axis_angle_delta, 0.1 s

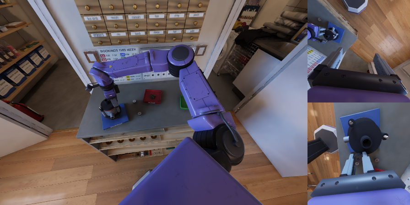R 555 -124 159, 0 0 -100, 96 -30 0, 25. L 539 170 484, 0 0 -100, 0 100 0, 94. Base. Head -40 50. Camera 108 -50 630, 49 -41 -77, -64 -77 0

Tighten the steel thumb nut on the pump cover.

right position: 0.1 0.1 0.1; rotation: 0.00 0.00 -1.00 37.0; gripper: 0.0
left position: 0.1 0.1 0.0
base: 0.0 0.0 0.0
head: 0.1 0.0
